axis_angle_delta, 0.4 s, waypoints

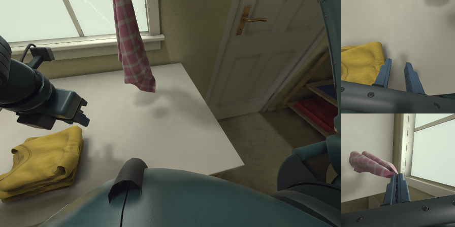R 586 -18 1293, 57 27 -77, 72 28 63, 1. L 362 162 969, 34 0 -94, -33 -94 -12, 28. Base. Head -14 48. Camera 105 -19 1228, 64 -16 -75, -24 -97 0

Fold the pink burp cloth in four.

right position: 4.4 4.1 -2.6; rotation: 0.13 -0.63 0.77 12.5; gripper: 0.0
left position: 0.1 0.0 0.0; rotation: -0.17 -0.02 -0.99 0.4
base: 0.0 0.0 0.0
head: 0.4 -0.1
